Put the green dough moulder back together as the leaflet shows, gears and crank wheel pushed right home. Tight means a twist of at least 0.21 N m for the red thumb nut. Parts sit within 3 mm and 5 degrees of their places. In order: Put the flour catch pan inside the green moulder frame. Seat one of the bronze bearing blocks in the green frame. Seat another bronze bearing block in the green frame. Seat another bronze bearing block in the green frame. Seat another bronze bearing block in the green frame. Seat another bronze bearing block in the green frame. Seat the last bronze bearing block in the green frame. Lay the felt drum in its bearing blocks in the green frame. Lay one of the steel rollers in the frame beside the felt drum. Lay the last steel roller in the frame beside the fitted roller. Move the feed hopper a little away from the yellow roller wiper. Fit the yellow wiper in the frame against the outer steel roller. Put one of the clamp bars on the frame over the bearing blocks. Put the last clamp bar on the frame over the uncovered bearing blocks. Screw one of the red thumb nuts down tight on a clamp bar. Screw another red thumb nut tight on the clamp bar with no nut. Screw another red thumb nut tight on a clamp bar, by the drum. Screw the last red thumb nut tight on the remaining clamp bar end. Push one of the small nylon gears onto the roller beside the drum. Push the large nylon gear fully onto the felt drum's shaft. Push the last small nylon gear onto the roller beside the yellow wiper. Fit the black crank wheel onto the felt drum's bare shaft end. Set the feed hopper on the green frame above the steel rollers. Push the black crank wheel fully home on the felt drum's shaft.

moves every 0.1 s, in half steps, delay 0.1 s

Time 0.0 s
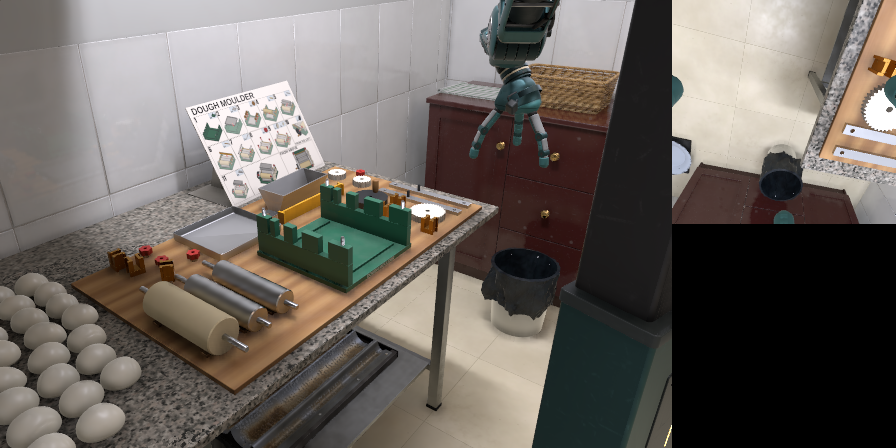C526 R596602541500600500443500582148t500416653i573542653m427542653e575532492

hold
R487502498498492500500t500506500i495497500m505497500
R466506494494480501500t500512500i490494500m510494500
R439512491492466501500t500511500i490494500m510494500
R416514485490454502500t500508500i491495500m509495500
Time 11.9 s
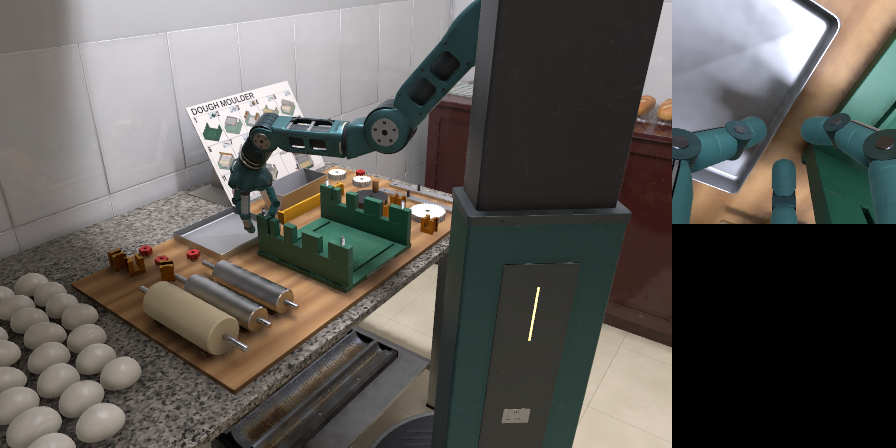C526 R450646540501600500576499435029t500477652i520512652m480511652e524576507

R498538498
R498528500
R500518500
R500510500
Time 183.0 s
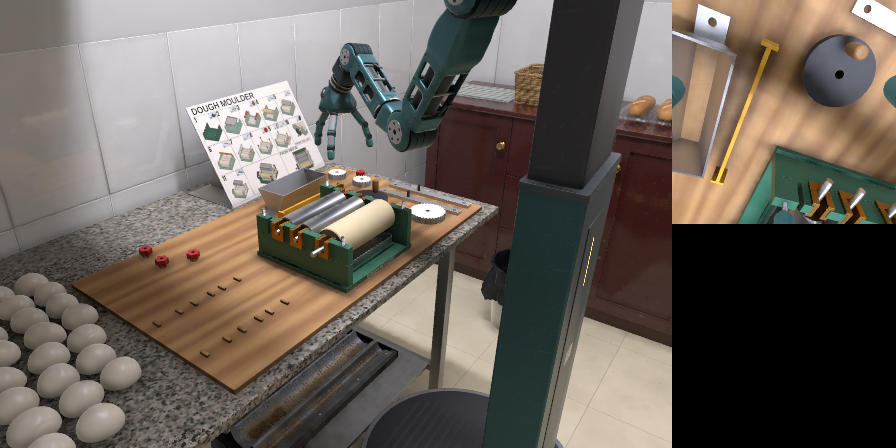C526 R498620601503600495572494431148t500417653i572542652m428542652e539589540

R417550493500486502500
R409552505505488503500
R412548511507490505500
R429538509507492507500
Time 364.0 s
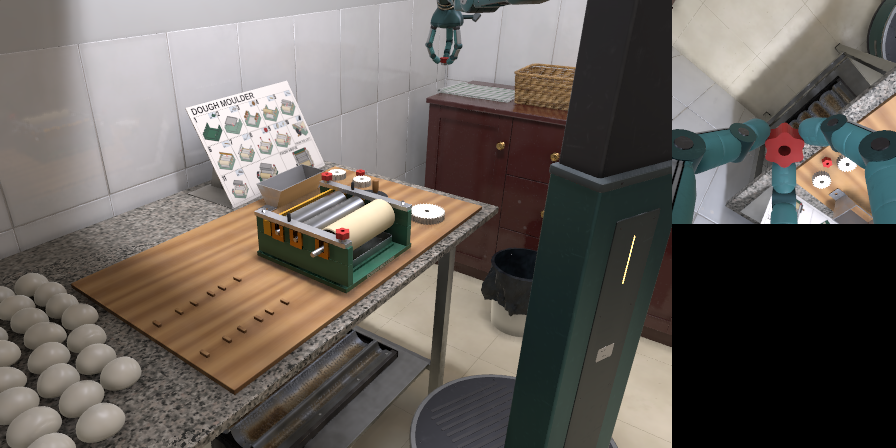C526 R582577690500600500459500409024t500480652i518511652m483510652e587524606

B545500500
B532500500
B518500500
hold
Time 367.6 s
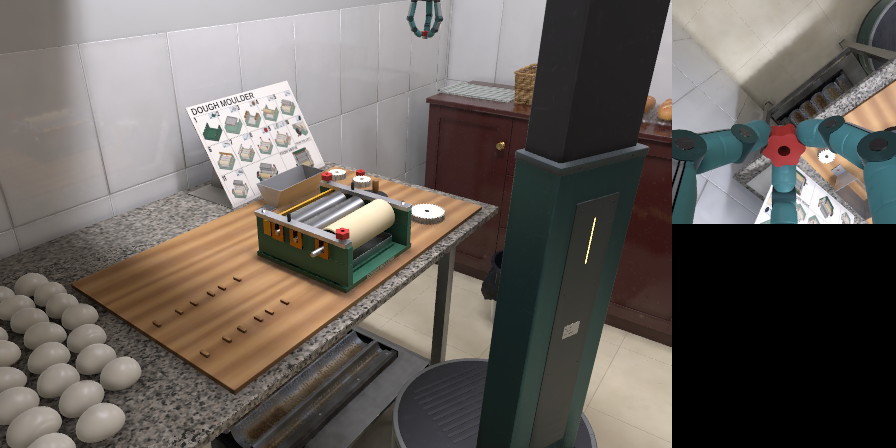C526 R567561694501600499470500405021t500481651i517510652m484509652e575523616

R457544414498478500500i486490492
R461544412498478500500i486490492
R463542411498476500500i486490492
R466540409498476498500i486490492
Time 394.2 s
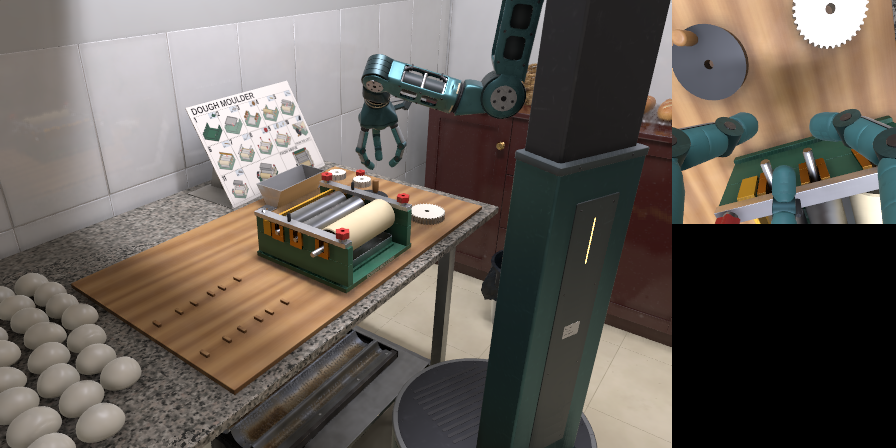C526 R526618576509599505505504400043t500470652i526515652m475515652e585570543

R482500607502510500500
R484500607502510502500
R484498609500510502500
R486496609501510504500
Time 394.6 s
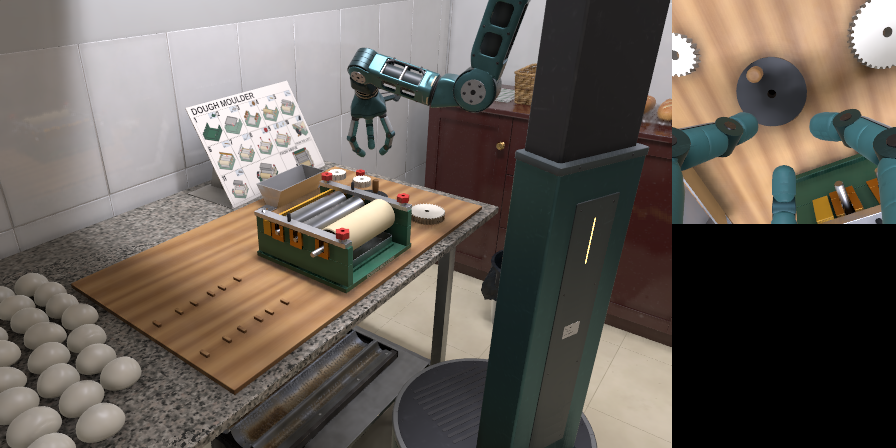C526 R522618599510599504497504400043t500470652i526515652m475515652e574568550

R488496608499508504500
R488496608499508506500
R490494608499508506500
R493492605500508508500
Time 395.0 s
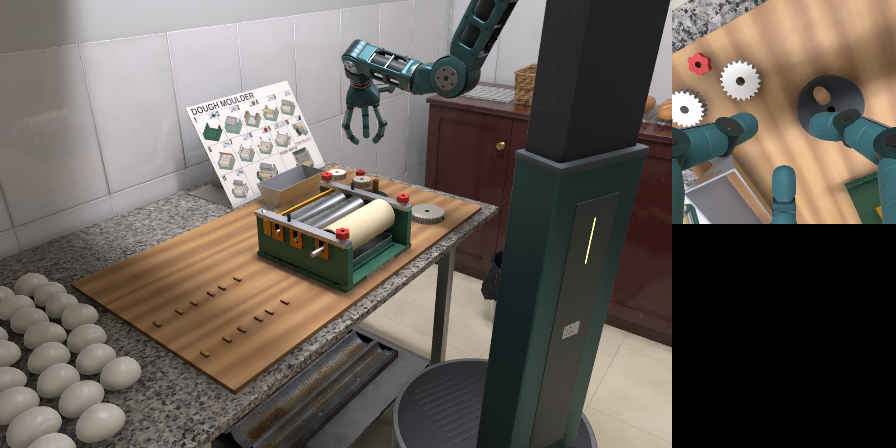C526 R519617623508600501490502401043t500470652i526515652m475515652e564563563

R495490603500506508500
R497492590501506508500
R497492572501504508500
R500496543501502506500
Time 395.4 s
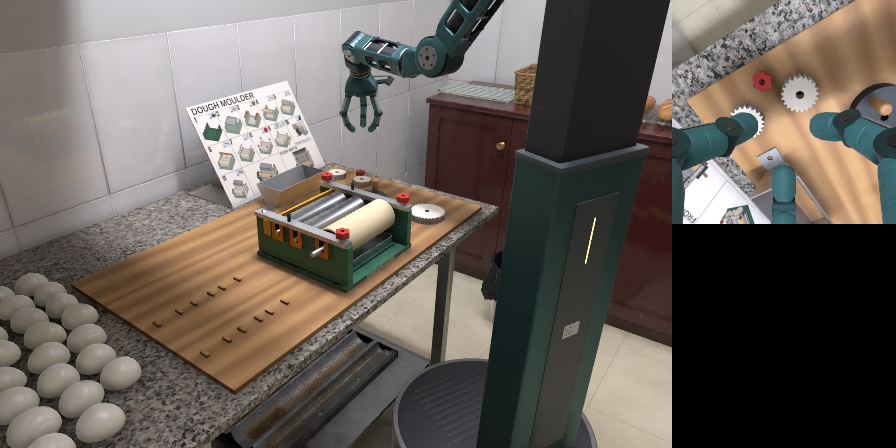C526 R518615644503600500485500401043t500470652i526515652m475515652e558555578

R499498518
hold
R500498498
hold
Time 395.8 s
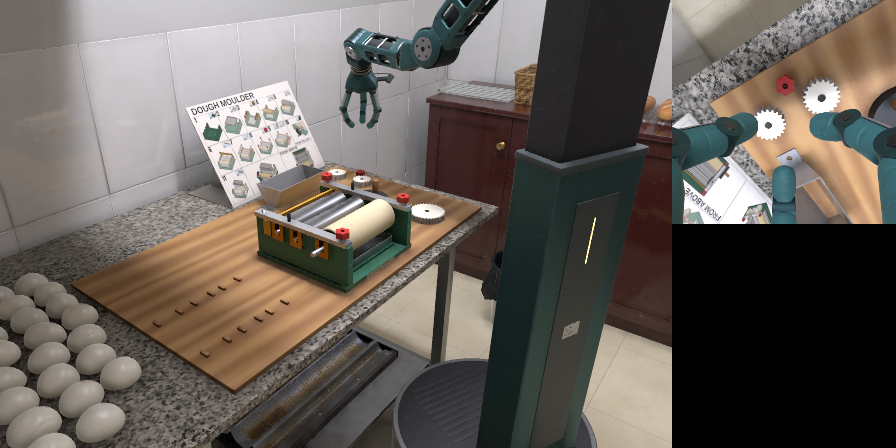C526 R518615650500600500484500401043t500470652i526515652m475515652e557552582

hold
hold
hold
R500502500
hold
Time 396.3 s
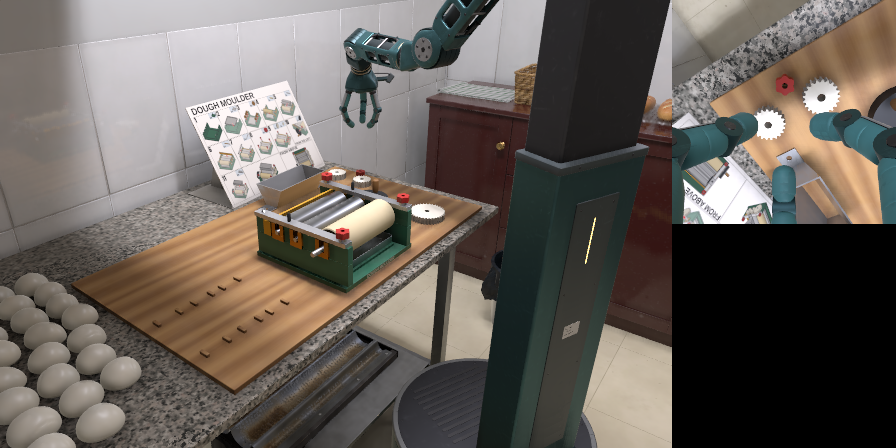C526 R518615650500600500484500401043t500470652i526515652m475515652e557552582

hold
hold
R500504500
R500514500e500514500
R500530500e500530500
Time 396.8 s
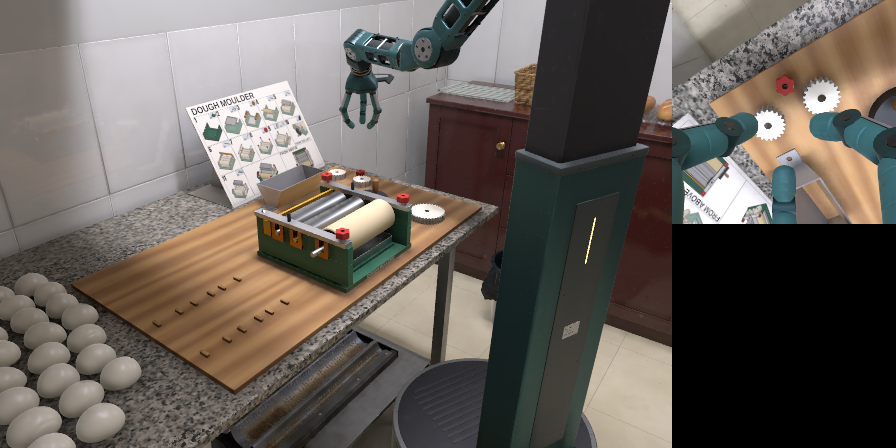C526 R518616650500600501484501401043t500470652i526515652m475515652e557553582

R500544500e500540500
R498552500e498540502
R498548500e500542500
R500544500e500544500
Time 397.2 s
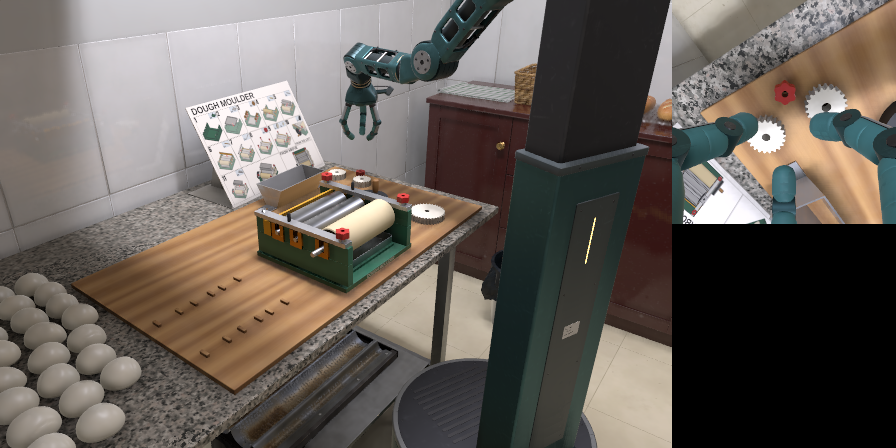C526 R517627650500600500484500401043t500470652i526515652m475515652e557561582

R502544500e500544500
R502542500e500542500
R500540500e500542500
R500542500e500542500
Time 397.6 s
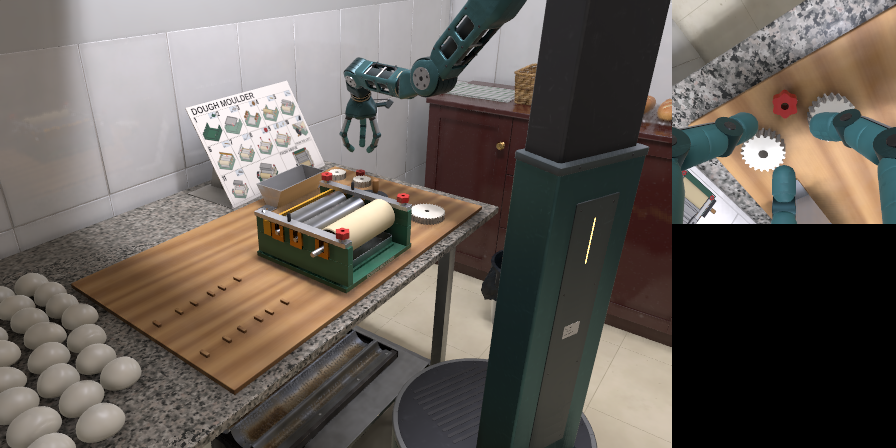C526 R518635650500600500484501401043t500470652i526515652m475515652e557568582

R500542500e500542500
R500534500e500542500
R500518500e502534500
hold
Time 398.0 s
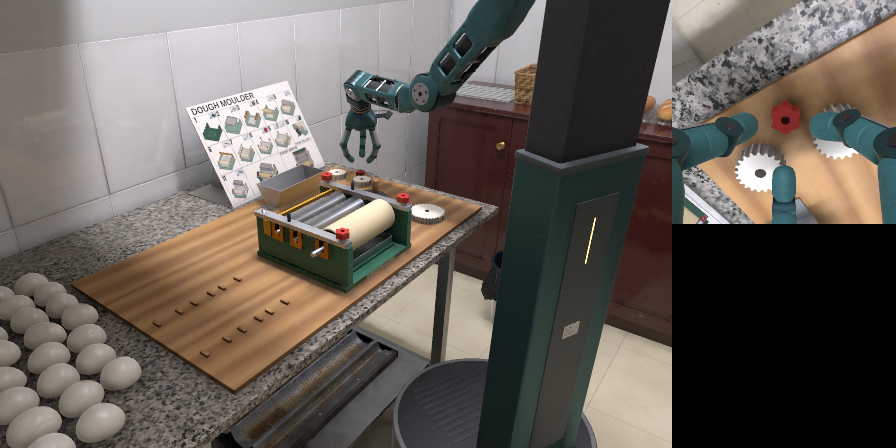C526 R518643650500600500484500401043t500470652i526515652m475515652e557579582

hold
hold
hold
hold
R500510500
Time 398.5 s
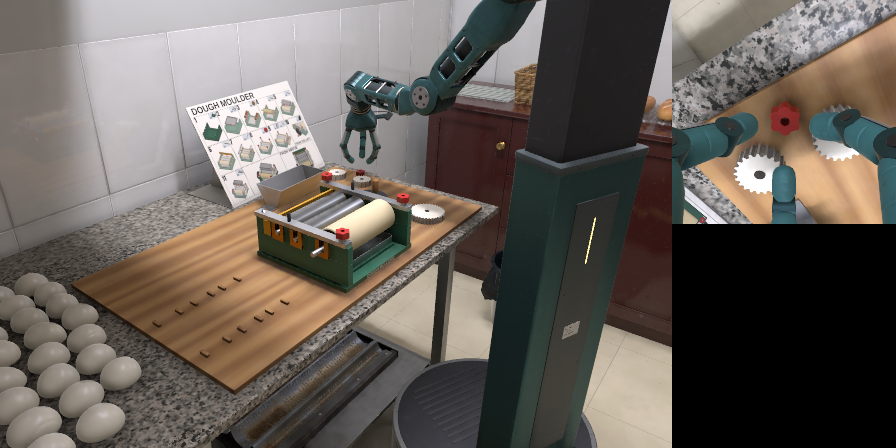C526 R518643650500600500484500401043t500470652i526515652m475515652e557579582

R500520498498498500500
R498530498498496500500
R498534498500496500500
R500534498
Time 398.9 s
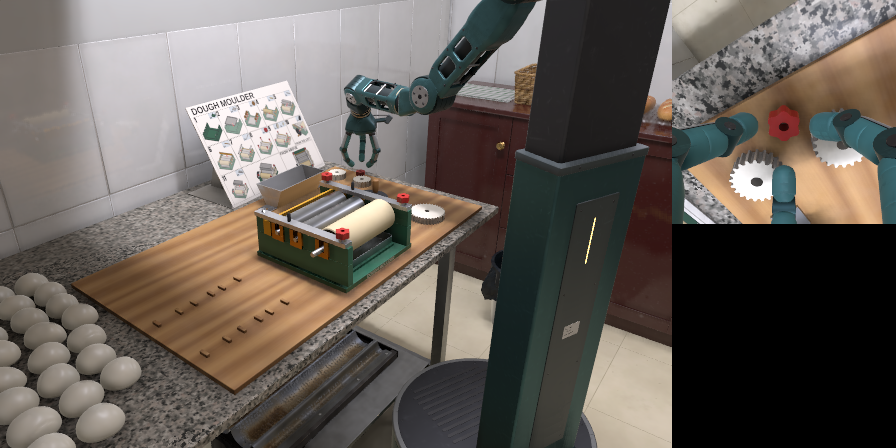C526 R518646650500600499485499401043t500470652i526515652m475515652e557579583

R500530500
R500524500
R500516500
R500508500
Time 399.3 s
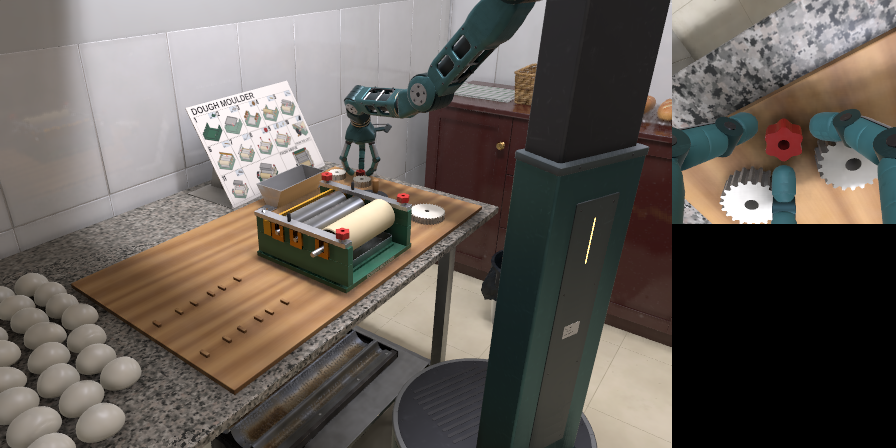C526 R517653650500600500486500401043t500470652i526515652m475515652e556578583

hold
R500500500
hold
Rt500503500i498499500m502499500
Rt500505500i496498500m503498500
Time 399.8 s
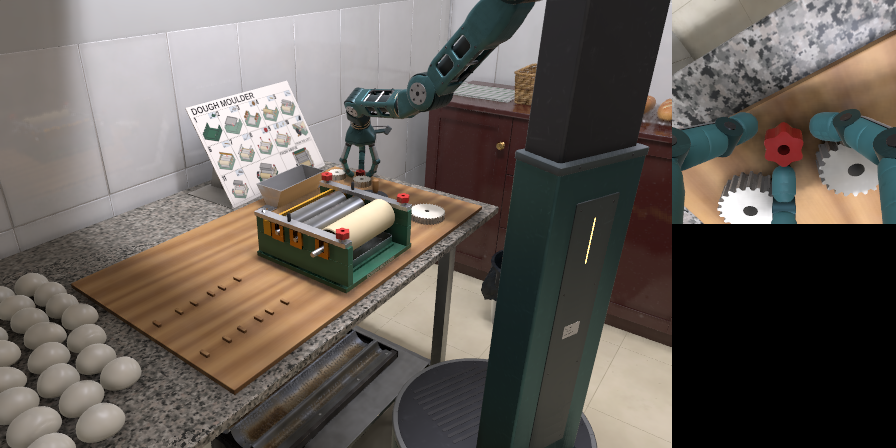C526 R517654649500600500486500401043t500470652i526515652m475515652e556578584

Rt500505500
Rt500505500i496498500m503498500
Rt500505500i496498500m503498500
Rt500505500i496498500m503498500
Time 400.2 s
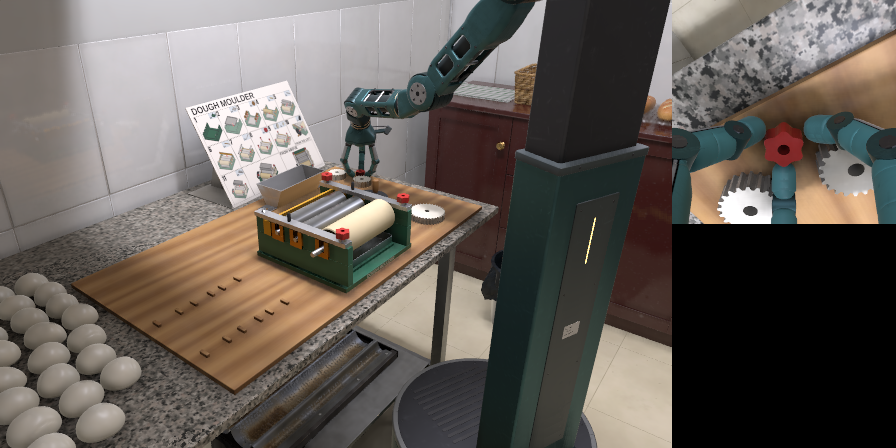C526 R517654649500600500486500401032t500477652i521512652m478513652e556578584

Rt500505500i496498500m503498500
Rt500499500i501500500m504498500
Rt500503499i497498499m503498499
Rt500508497i490494496m509495496
Rt500510496i487493494m510494495
Rm510494495
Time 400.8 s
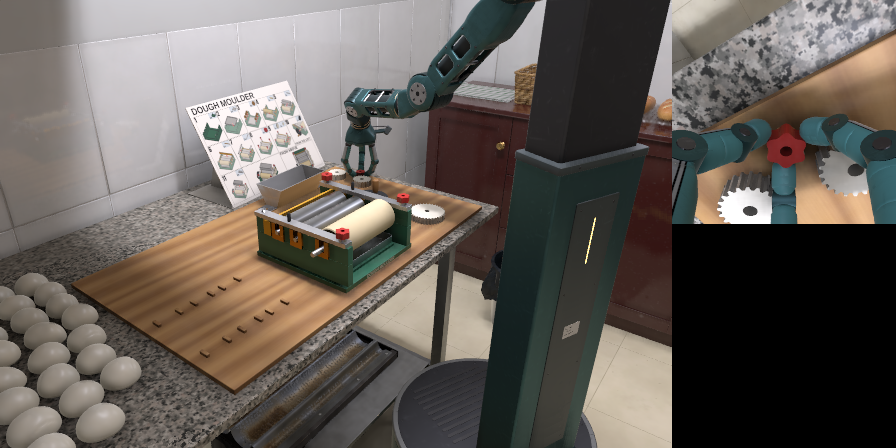C526 R517654649500600500486500401025t500481652i519511652m481511652e556578584

R500498500
R500486498
R499474494500498500500
R496462478500496500500
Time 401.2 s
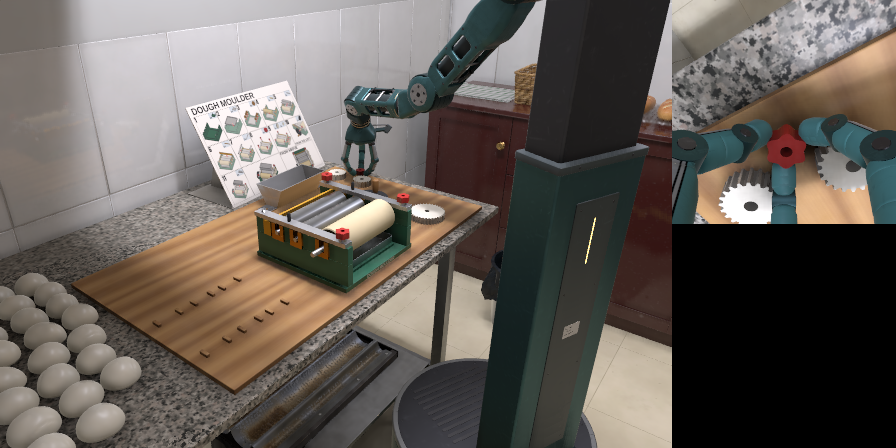C526 R517651649500600500487500401025t500481652i519511652m481511652e557579582

R491454461500494500500
R486454436500492500500t500509496m511494494
R480458414500488498500t500510495i487492493m513493493
R473462403498482498500t500511495i485491493m514492493
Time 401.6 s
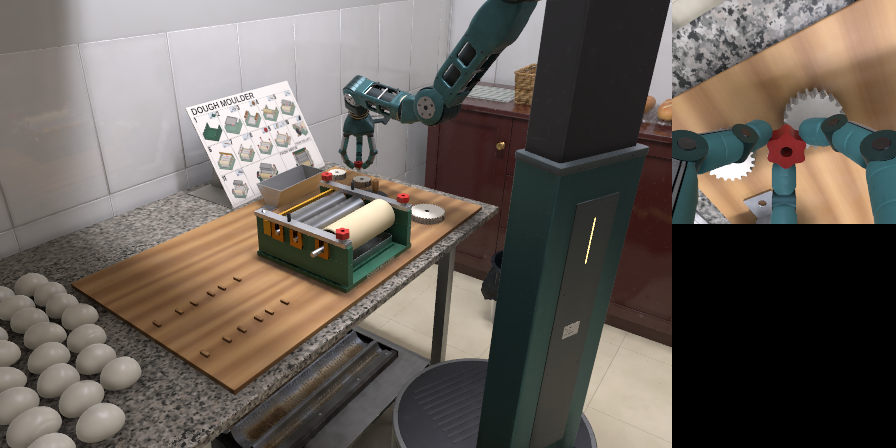C526 R515643639500600501491501400024t500481652i519511652m481511652e559584575

R467464402498476498500t500512495i484491492m515492493
R459468404498472498500t500511495
R450470406498468498500
R440472410498464500500
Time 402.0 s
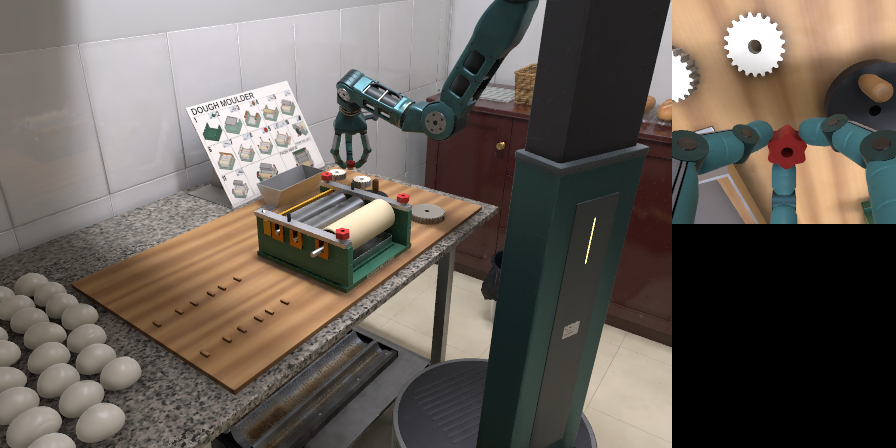C526 R507635618501600500510500400024t500482652i518511652m481511652e562589564

R437476412498462500500
R433476413498460500500
R431476413498458500500t500509496i487492493m513493494
R433476413498458500500t500508497i488493494m511494495
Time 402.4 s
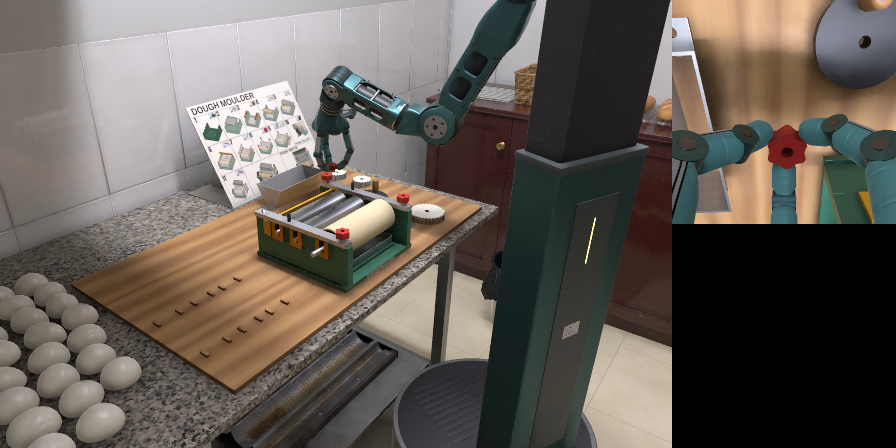C526 R494630599501600500538500407024t500482652i518511652m481511652e558589557

R437478412498458500500
R438478410498458500500t500507497i489494495m511495495
R442480409498458500500m510495495
R445480405498460502500m510495495
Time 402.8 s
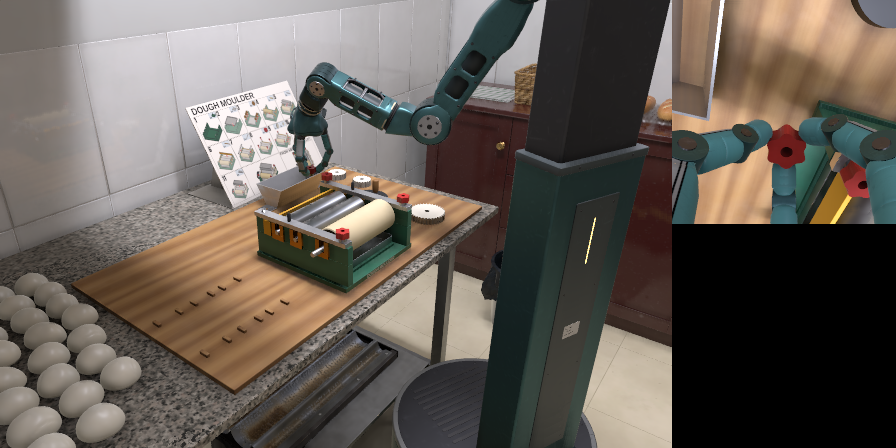C526 R480625580501600500564499423024t500481652i518511652m481511652e552587552

R449482402498460502500
R453484401500460500500
R456486398500462500500t500508496i488493494m511494495
R458488396498462502500
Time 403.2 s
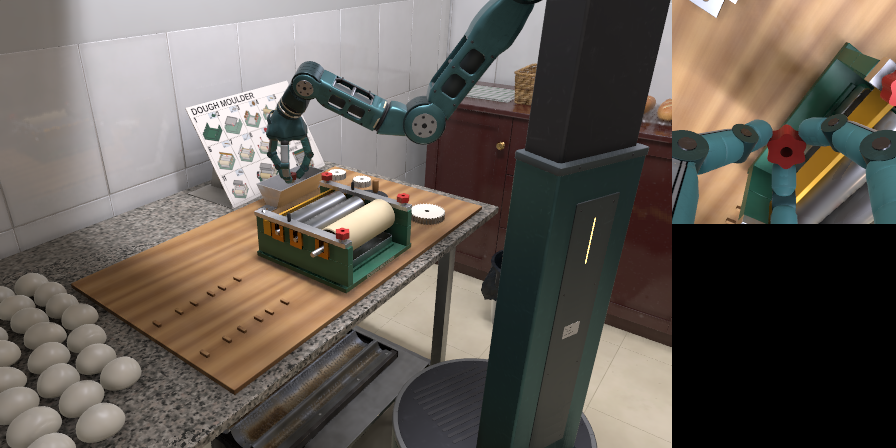C526 R469621559501600501584499446024t500481652i518511652m481511652e547585546

R462492397498462502500t500509496i487493494m512494495
R465494401498462502500i486493493m513493494
R470498406498466500500t500510496i486492493m514493494
R475500421498472500500t500511495i484491492m516492493
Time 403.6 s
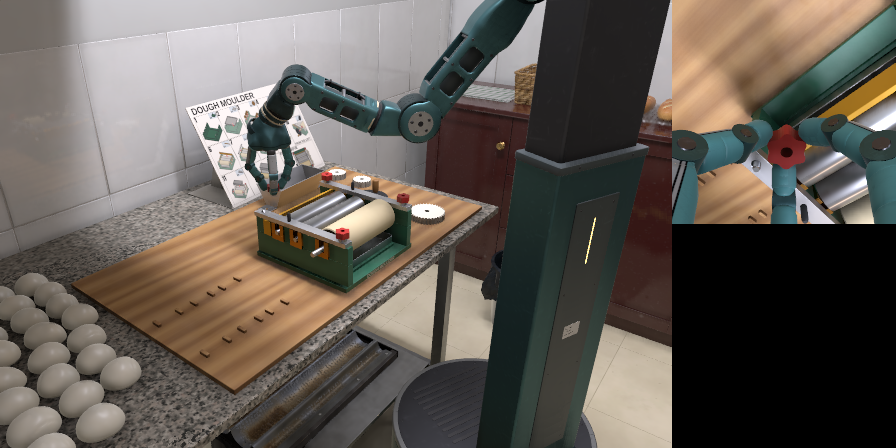C526 R461620538500600500596500471024t500481652i518511652m481511652e542582538

R483502442498478500500m516492493
R490500471498488502500m515492492
R498500490t500507497i489494495m511495495
Rm511495495
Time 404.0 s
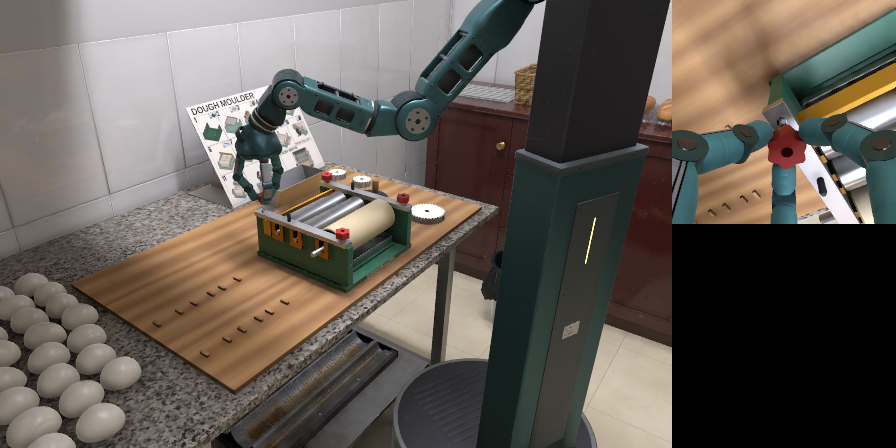C526 R458620527500600500599500484024t500482652i518511652m481511652e539579534

R500500502m511495495
Rm511495495
R500502500
R498504500
R498508500m511495495
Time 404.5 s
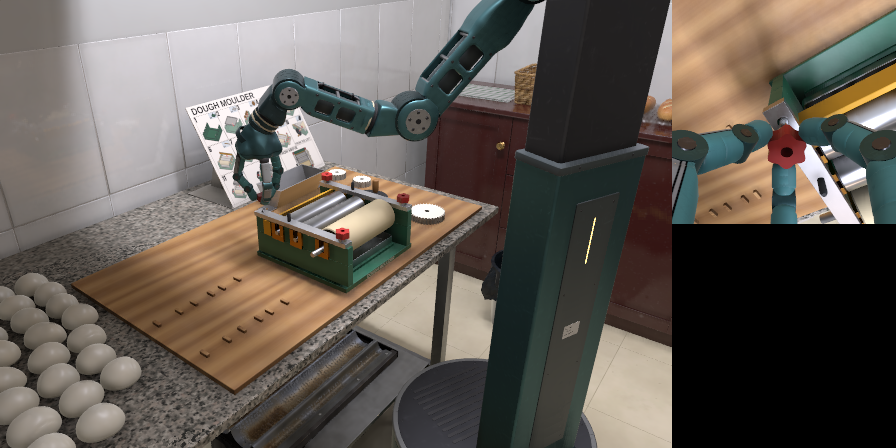C526 R458620527500600500599500484024t500481652i519511652m481511652e539579534

R498508502m511495495
R500510502m511495495
R500510500m511495495
R500510500m511495495
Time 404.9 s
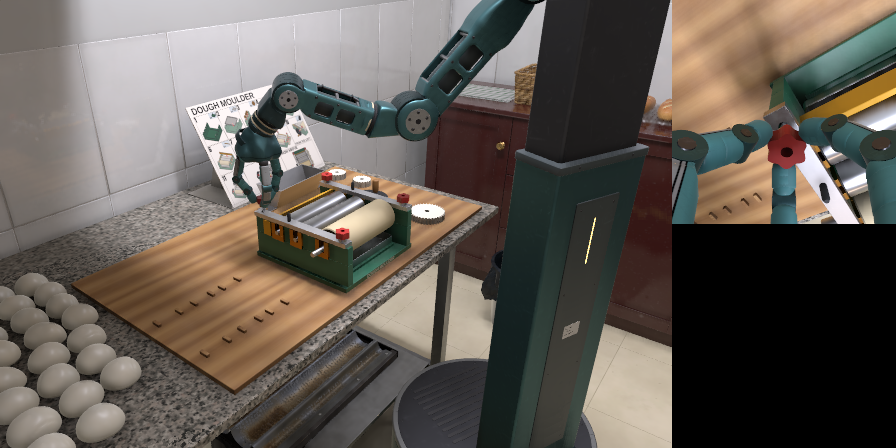C526 R458622528500600500599500484024t500481652i519511652m481511652e539579534

R500510500m511495495
R500508500m511495495
R500506500500506500500m511495495
R502504502500538500500m511495495
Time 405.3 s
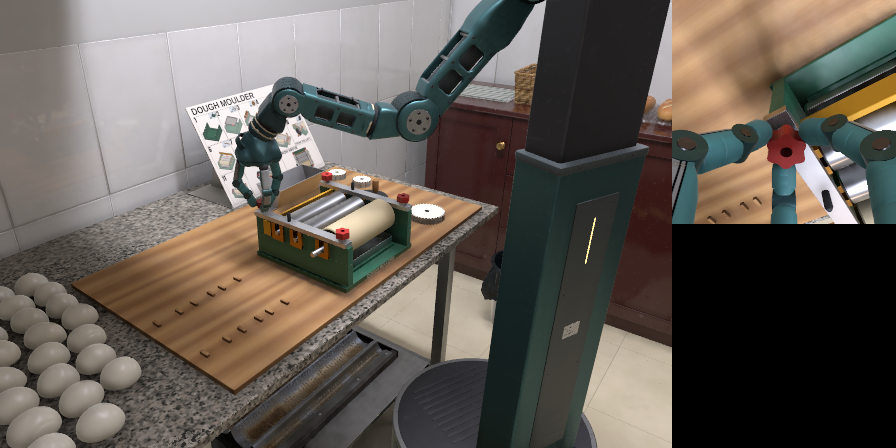C526 R457624527500600500599500484024t500481652i518511652m481511652e539579534

R500500500500498500500t500509496i487493493m513494494
Ri486493493m514494494
Rm514494494
Ri486493493m514494493
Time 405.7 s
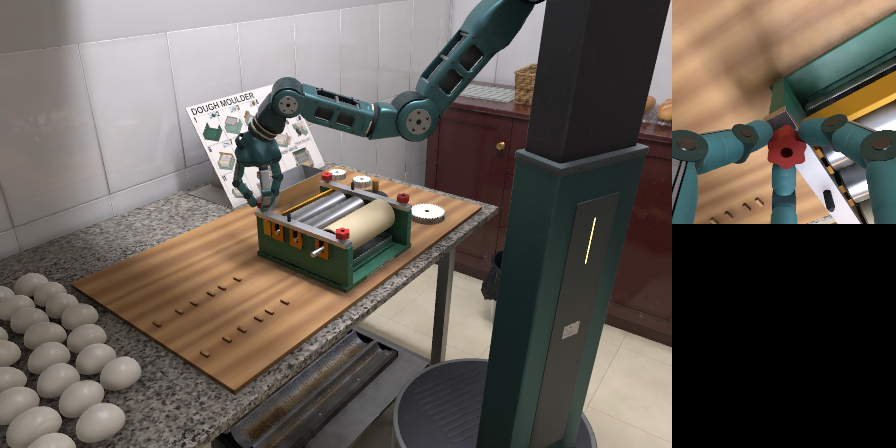C526 R457624527500600500599500483024t500481652i518511652m481511652e539579534

Ri486493493m514494493
Ri486493493m514494493
R500500500500508500500t500507497i489495495m511496495
R500498502500542500500i489495495m511496495
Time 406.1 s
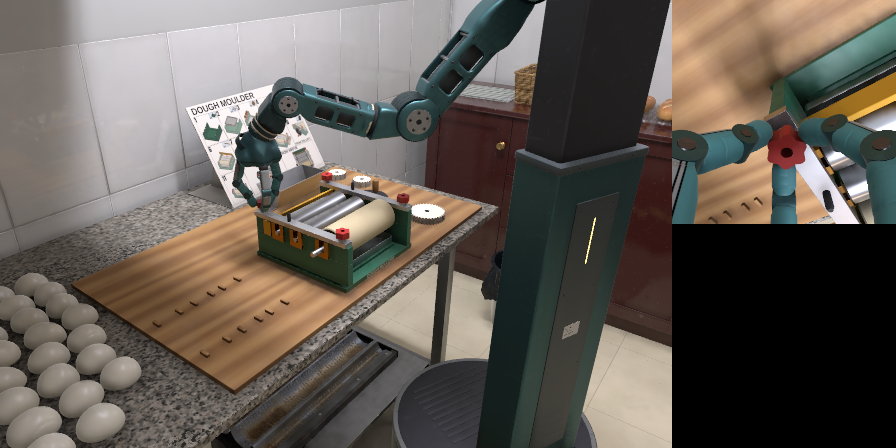C526 R457624527500600500598500482024t500481652i518511652m481511652e539579534

R502498502500576500500i489495495m512495495
R502498500500592500500i489495495m512495495
R502496500500586500500t500509496i487494494m513494494
R500494500500552500500t500510496i485493493m515493493
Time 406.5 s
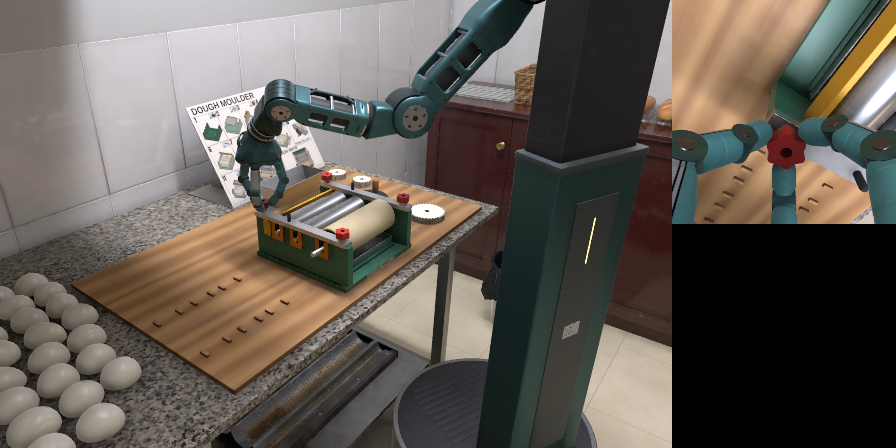C526 R458624528500600499576500434024t500481652i518511652m481511652e536576530

R500490500500518500500t500511495i484492492m516493492
Ri484492492m517493492
Ri484492492m517493492
Ri484492492m517493492
Ri484492492m516493492
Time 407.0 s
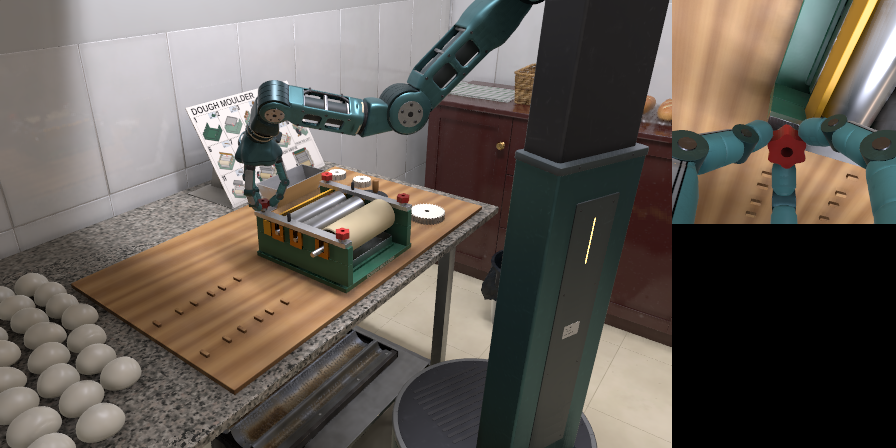C526 R457624528500600500565500424024t500482652i518511652m481511652e533574529

Ri484492492m516493492
Ri483492492m516493492
R498492498t500508497i488494495m512495495
R485490495t500502499i496498499m503498499
R473490489t500499500i500500499m499500500
R482492469500498502500t500497500i498499498m497502500
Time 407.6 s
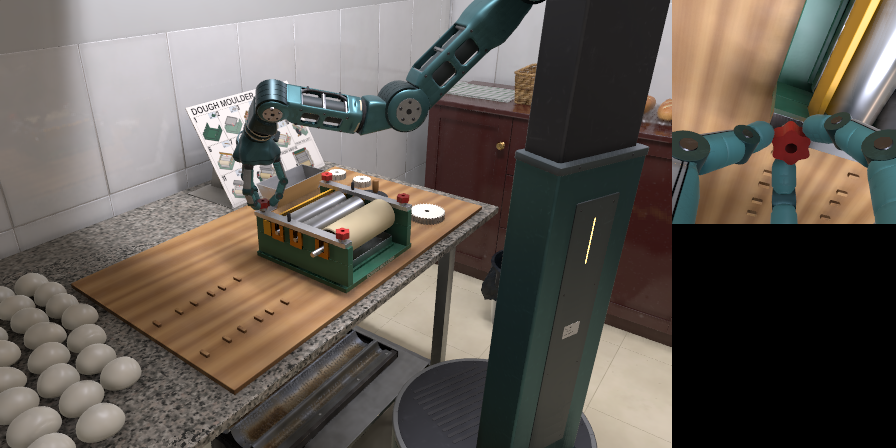C526 R455623527500600500565500424027t500483651i526515655m483510651e531571528

R504498455t500496501i495497497m495503501
R532500467500498500500t500496500i493496497
R552502496500498498500t500492500i499499498m494503500
R553504531500498498500t500490500i504503500m493504501
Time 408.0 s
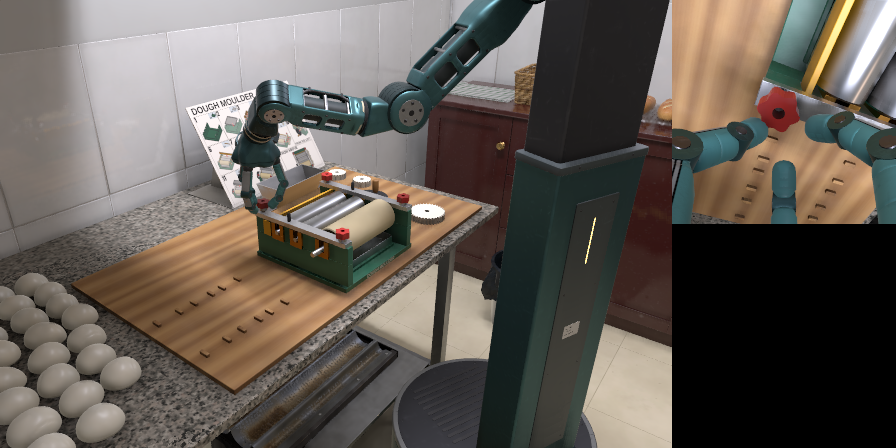C526 R457622521498600500566501425034t500475653i522513652m479512652e533572525

R546510559501498496500t500495499m495503501
R521514565i503502500
R484514556499500494500t500495501
R450504528499498496500t500499500
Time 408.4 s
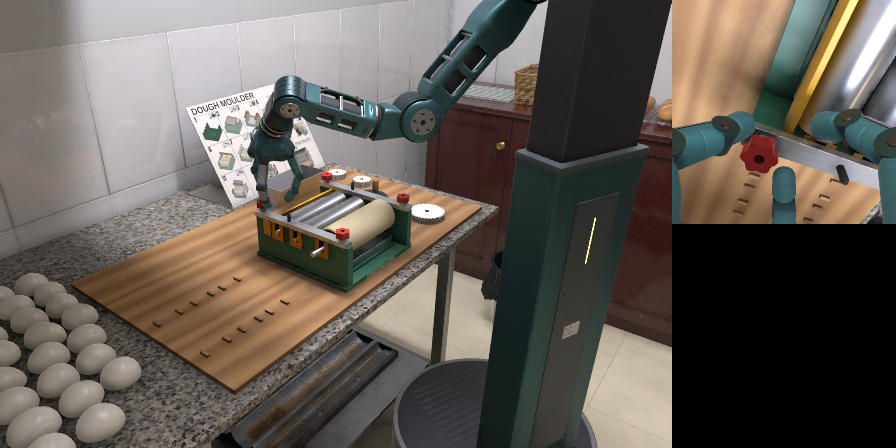C526 R463622531498600499568501426047t500467652i527515652m473516653e539579530

R438502504t500501500
R447504478502500500500m508496498
R471502457
R506498448500498502500m501499499
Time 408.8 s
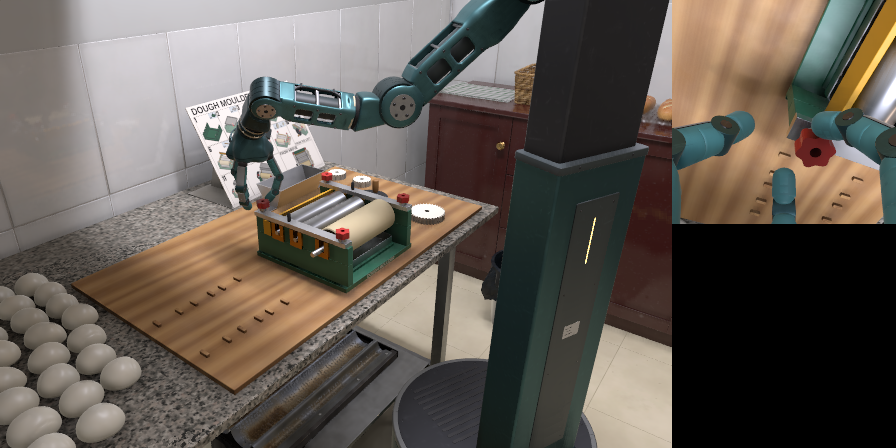C526 R452623530500600500569500427048t500468652i529517653m472516653e530571530

R530498441
R547500458500498502500i492496498m499500500
R553502492500498500500i495497499
R546504530i499499500
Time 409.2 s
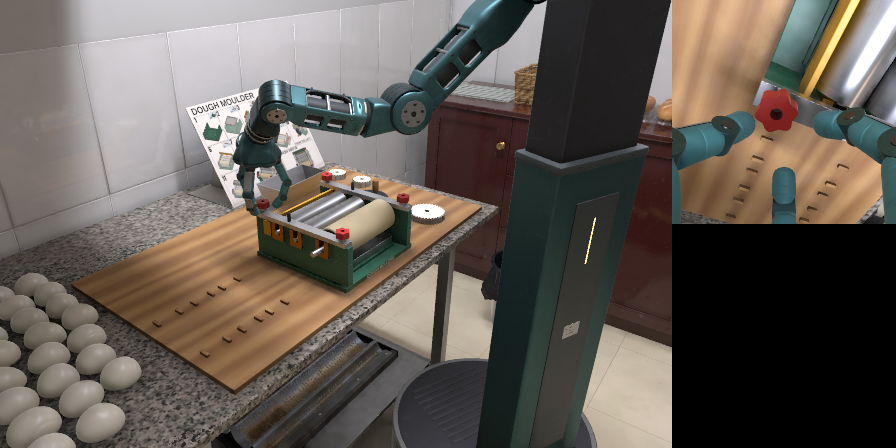C526 R459622521499600500570501429047t500467652i528516652m473516652e533573526

R536504558499498496500t500504500
R514506564t500509499
R481500550t500507499
R453500523500498500500t500501499
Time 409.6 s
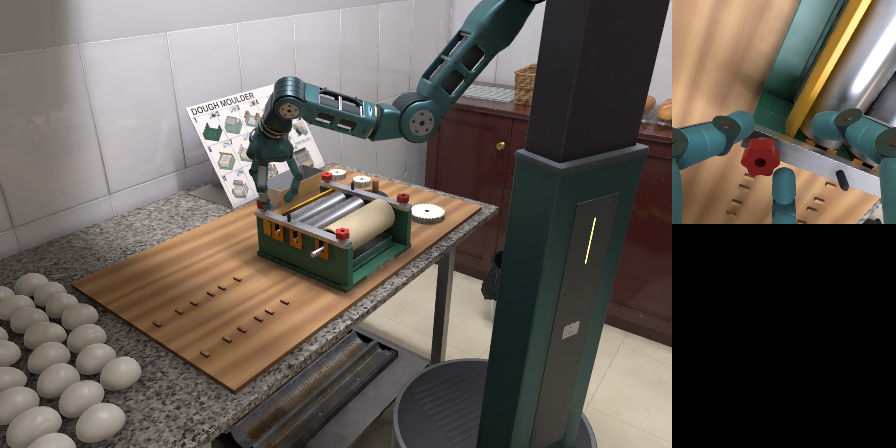C526 R462623532500600499571499430048t500469653i527516652m470518653e538578531

R437500502t500499500
R443502480502500500500m507496499
R468500459
R504496446500498502500m501499500
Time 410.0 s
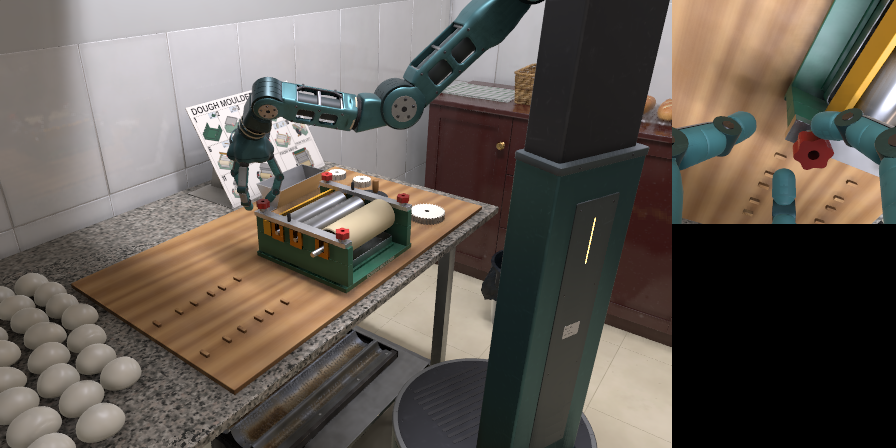C526 R452623530500600500572500431047t500468652i528516652m472516652e531571530

R532496441498496502500
R547500460i493496499
R553502492500498500500i495497499
R546504528i499499500
